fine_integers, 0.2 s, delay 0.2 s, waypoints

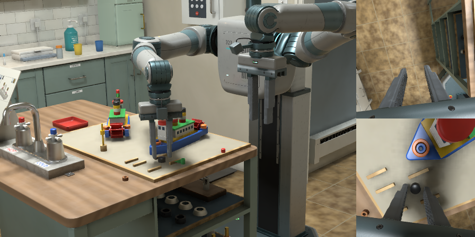R 679 154 39, 0 0 -100, -84 54 0, 36. L 624 501 210, 0 0 -100, -4 -100 0, 40. Base. Camera 1738 1391 611, -65 -71 -27, -73 68 -3
67878,15374,3914,-15111,27510,-16,3577,62375,50060,20990,-31399,638,-17,3977,0,0,0

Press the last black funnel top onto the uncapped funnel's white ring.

67920,15308,2589,-15116,27556,-65,3577,62376,50022,21053,-31433,568,-60,3977,-27,0,-1
